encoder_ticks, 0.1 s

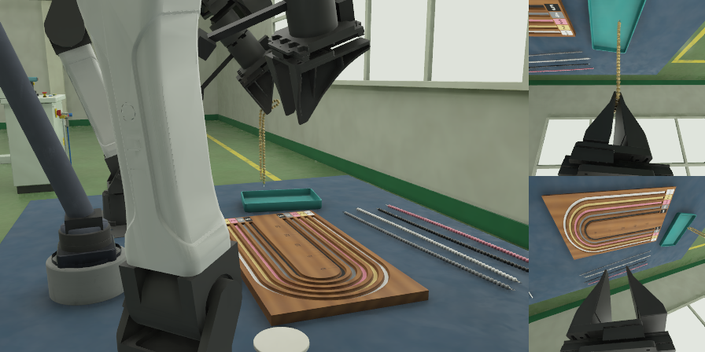R joints 42 -8 89 73 90 38, 258 -84 228, 32 30 -90, -13 95 27, 30. L joints 1 -19 108 51 89 -13, 362 302 205, 64 -3 -77, 21 97 14, 5. Camera 13 -642 272, 34 92 -20, 94 -35 -2
2527,1958,3062,2876,3069,2476,30,2060,1833,3273,2633,3063,1896,5

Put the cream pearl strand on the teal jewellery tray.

2527,1958,3063,2876,3069,2476,30,2058,1843,3274,2632,3063,1897,3
